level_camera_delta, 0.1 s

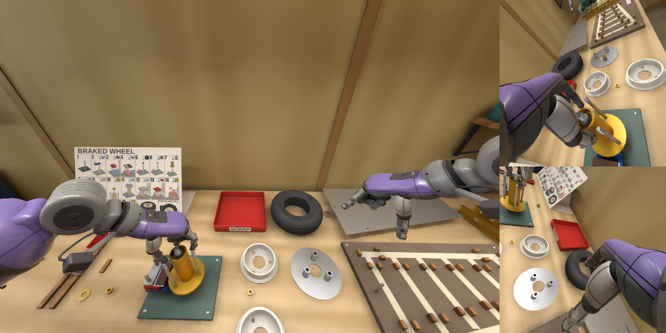R 276 306 258, 1 100 1, -68 0 73, 69, tips 15 -12 123, 15 101 125, 6 43 75, -10 40 66. L -171 388 224, 1 100 -1, -88 1 -47, 32, tips 15 -14 124, 16 -79 125, 7 -43 74, -10 -40 66. Base. Head 1 33. Camera 1374, 0 54 84, 100 0 0

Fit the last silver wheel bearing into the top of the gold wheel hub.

R505521535503514495481t500516501i500490500m500500500r500500500 L495471503500498500501t500500500i500499500m500500500r500500500 B500500500 E501499
